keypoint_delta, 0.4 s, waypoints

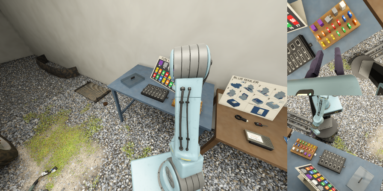R 318 508 540, 49 80 36, 59 0 -81, 32. Base. Head -12 43. Camera 713, 0 68 73, 100 0 0

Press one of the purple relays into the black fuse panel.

R571528490454480543482481574 B500500500 E501500
